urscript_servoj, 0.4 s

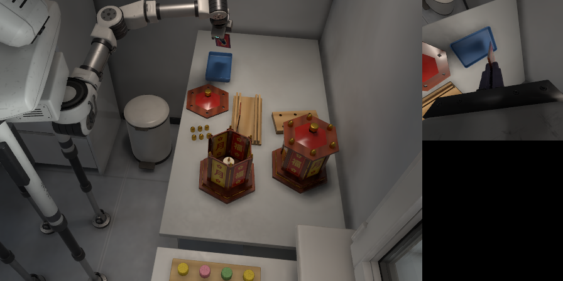R joints -77 108 89 78 103 86 16, 746 457 213, 16 50 -85, 26 81 53, 3. Torso joints 531. Base. Camera 564 -792 1102, 8 62 -78, 100 -9 3
servoj([-1.3438, 1.8876, 1.5523, 1.3644, 1.7949, 1.4956, 0.2743])
rq_move(249)
set_torso([0.531])
set_base([0.000, 0.000, 0.0000])

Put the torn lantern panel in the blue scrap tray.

servoj([-1.2813, 1.8101, 1.6638, 1.2332, 1.9063, 1.4264, 0.2041])
rq_move(255)
set_base([0.000, 0.000, -0.0001])
